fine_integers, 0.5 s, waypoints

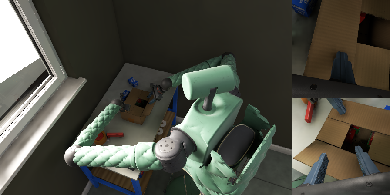R 599 -157 211, 43 51 -75, 80 -60 5, 55. L 722 -35 140, 12 -56 -82, -94 -32 8, 0. Base. Camera -194 612 1597, 46 -43 -77, -74 -67 -7
59918,-15669,21114,-24099,-12290,-9536,5484,72160,-3489,13982,21777,-15206,6222,0,0,0,0

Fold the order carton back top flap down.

56167,-16275,18336,-21301,-14559,-11280,5484,72213,-3484,13500,21903,-15139,6233,0,-1,-7,-6
